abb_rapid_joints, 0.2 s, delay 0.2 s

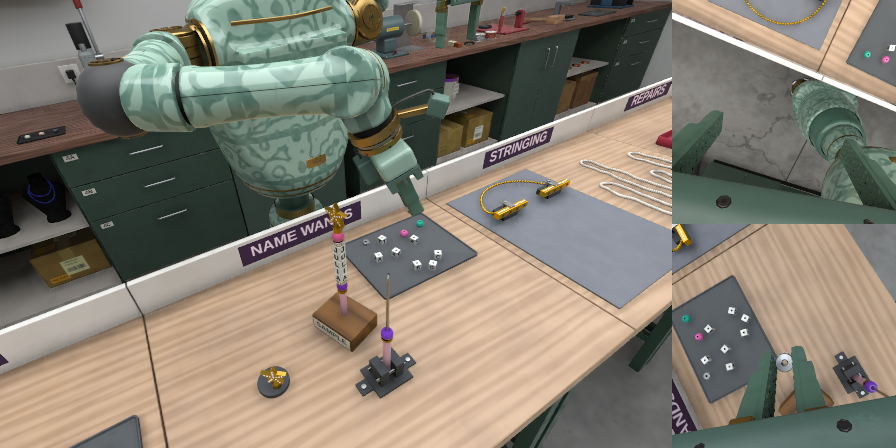R joints 98 36 -91 91 -105 77 -31, 552 -101 256, 18 38 -91, 89 -45 -1, 16. L joints 22 133 0 130 162 -93 56, 282 350 395, 0 0 -100, 0 -100 0, 110. Torso joints 371. Base. Camera 858 -472 564, -65 48 -59, 63 78 -7
T_ROB_R: MoveAbsJ [98.1,35.6,-91.5,90.5,-105.2,77.4,-31.2], vmax, fine, tool0;
T_ROB_R: g_MoveTo 16.1;
T_ROB_L: MoveAbsJ [22.0,133.4,-0.4,130.5,161.9,-92.6,56.3], vmax, fine, tool0;
T_ROB_L: g_MoveTo 110.0;
Set_torso [371.3];
Set_base [0.0,0.0,0.0];

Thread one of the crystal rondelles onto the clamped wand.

T_ROB_R: MoveAbsJ [99.3,37.5,-92.1,72.1,-95.3,86.1,-68.3], vmax, fine, tool0;
T_ROB_R: g_MoveTo 11.3;
Set_base [-0.1,-0.1,0.0];
